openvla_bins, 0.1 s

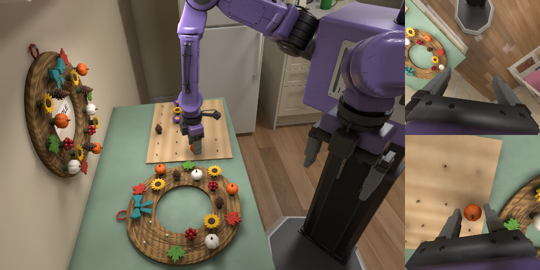R -29 43 1033, 5 76 64, 35 59 -73, 52. L 241 70 486, 5 77 64, 67 45 -59, 94. Base. Camera 738, -5 -77 -64

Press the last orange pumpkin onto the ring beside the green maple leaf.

128 128 128 128 128 128 142 128 128 128 128 128 128 255 128 128 128
